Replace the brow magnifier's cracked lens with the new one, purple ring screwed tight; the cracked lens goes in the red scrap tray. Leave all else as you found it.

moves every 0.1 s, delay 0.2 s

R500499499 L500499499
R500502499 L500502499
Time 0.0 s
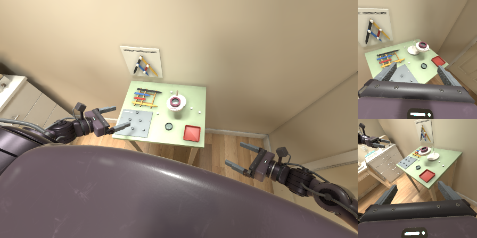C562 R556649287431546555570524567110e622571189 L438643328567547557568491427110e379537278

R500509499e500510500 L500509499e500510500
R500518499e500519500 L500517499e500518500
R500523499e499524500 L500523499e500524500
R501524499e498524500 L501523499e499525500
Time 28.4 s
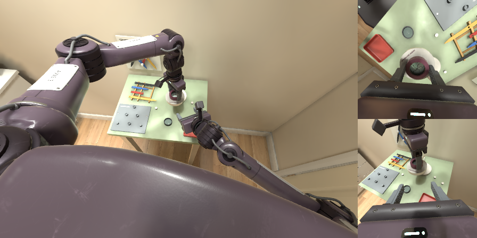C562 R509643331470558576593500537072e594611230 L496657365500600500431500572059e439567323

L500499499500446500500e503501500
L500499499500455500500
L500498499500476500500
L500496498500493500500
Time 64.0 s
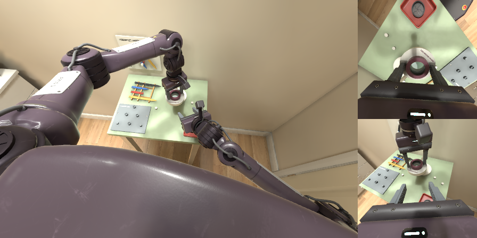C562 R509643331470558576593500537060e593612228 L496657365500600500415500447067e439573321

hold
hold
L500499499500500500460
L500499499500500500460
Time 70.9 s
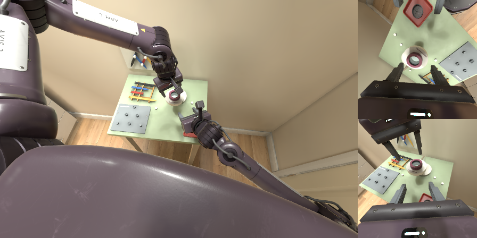C562 R509643331470558576593500537060e592612228 L492640357510596526412521457072e428531321

L496486486512500495500
L499493493
hold
hold
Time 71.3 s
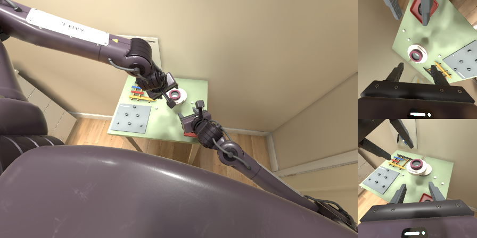C562 R509642332470558576593500537060e593613229 L490631350520587546415538464072e412532315

hold
L500499498501500500500
hold
hold
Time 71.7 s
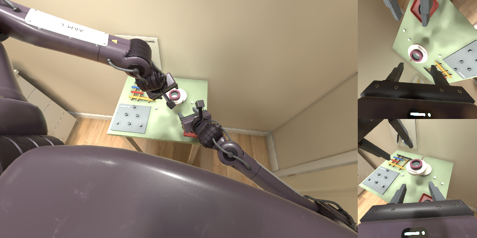C562 R509642332470558576593500537060e592612228 L490631350519586546415538464072e412532314

hold
hold
hold
hold
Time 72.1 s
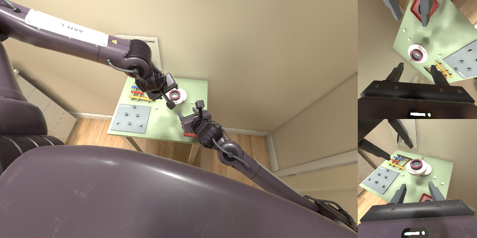C562 R509642332470558576593500537060e592612228 L490631350519586547415539464072e412532315

hold
hold
hold
hold
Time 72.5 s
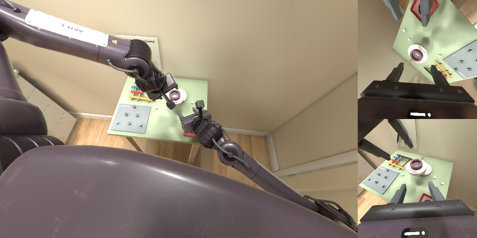C562 R509642332470558576593500537060e592612228 L490631350519586546415538464072e412532315

done
